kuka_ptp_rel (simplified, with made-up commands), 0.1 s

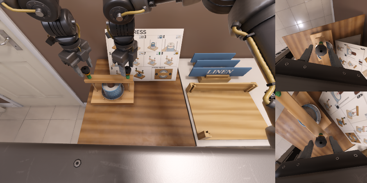R joints 111 -10 -108 85 -71 23 124, 486 57 225, 0 0 -100, 88 -48 0, 54. L joints 121 32 -124 116 -64 16 -126, 481 247 224, 0 0 -100, 90 -44 0, 54. Torso joints 815. Base. Camera 118 2 636, 52 1 -85, 2 -100 0

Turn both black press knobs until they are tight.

R: PTP_REL {A1 0.45, A2 0.07, A3 0.29, A4 0.02, A5 -0.26, A6 0.41, A7 -0.05}
L: PTP_REL {A1 0.58, A2 0.06, A3 0.22, A4 0.05, A5 -0.31, A6 0.62, A7 0.00}
